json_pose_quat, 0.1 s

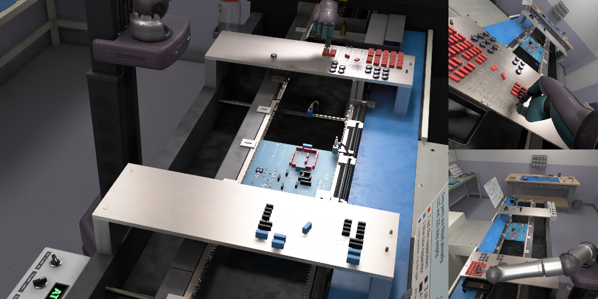R 624 176 269, 0 -3 -100, 0 -100 3, 0, tips 15 38 124, 16 54 126, 6 44 69, -10 40 62, -21 39 56. Base. Camera 823 -1840 1196, -22 79 -57, 96 27 1
{"arm": {"position": [0.624, 0.176, 0.269], "rotation": [0.014, 1.000, -0.002, 0.001], "gripper": 0.000, "thumb": [0.015, 0.038, 0.124], "index": [0.016, 0.054, 0.126], "middle": [0.006, 0.044, 0.069], "ring": [-0.010, 0.040, 0.062], "little": [-0.021, 0.039, 0.056]}, "base": [0.000, 0.000, 0.000]}

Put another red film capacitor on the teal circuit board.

{"arm": {"position": [0.624, 0.156, 0.293], "rotation": [0.015, 1.000, 0.005, 0.000], "thumb": [0.015, 0.044, 0.122], "index": [0.017, 0.048, 0.123], "middle": [0.006, 0.044, 0.067], "ring": [-0.010, 0.040, 0.060], "little": [-0.021, 0.040, 0.054]}}
